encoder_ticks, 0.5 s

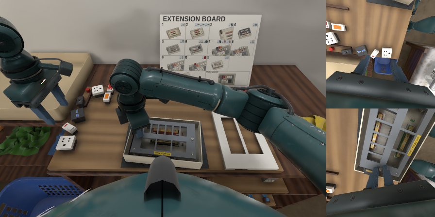R joints 66 1 -76 91 66 -102 150, 384 76 82, 0 0 -100, -91 -42 0, 15. L joints 94 68 -91 116 93 -92 -48, 397 297 164, -1 0 -100, -99 11 0, 58. Torso joints 379. Base. Head 0 49. Camera 107 0 504, 66 0 -75, 0 -100 0
2804,2061,1179,3082,2799,884,3751,15,3116,2821,1012,3372,3105,1005,1506,58,379,0,0,2048,2046,2603

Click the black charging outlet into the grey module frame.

2917,2063,1170,3096,2918,881,3785,15,3116,2821,1012,3372,3104,1006,1506,58,379,0,0,2048,2044,2603
